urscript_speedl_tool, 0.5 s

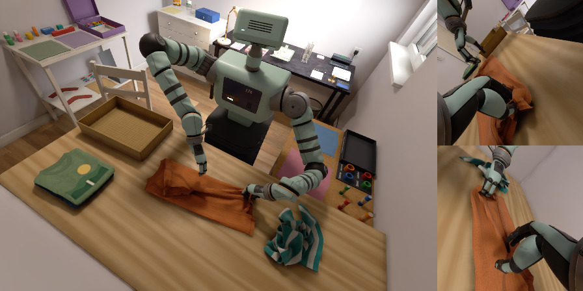R 10 702 487, 0 100 0, 35 0 -94, 40, tips 13 13 105, 18 66 105, 3 66 105. L 228 763 396, 0 100 0, 91 0 -42, 2, tips 13 -35 103, 18 -50 105, 3 -50 104. Base. Camera 794, 9 75 66, 99 -12 0

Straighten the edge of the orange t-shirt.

speedl(in_tool([0.000, 0.000, 0.000, 0.00, 0.00, 0.00]), a=5) # right
rq_move(126) # right
set_thumb([0.000, 0.000, 0.000]) # right
set_index([0.000, 0.000, 0.000]) # right
set_middle([0.000, 0.000, 0.000]) # right
speedl(in_tool([0.007, -0.001, 0.020, 0.00, 0.00, 0.00]), a=5) # left
rq_move(255) # left
set_thumb([0.000, 0.000, 0.000]) # left
set_index([0.000, 0.000, 0.000]) # left
set_middle([0.000, 0.000, 0.000]) # left
set_base([0.000, 0.000, 0.000])
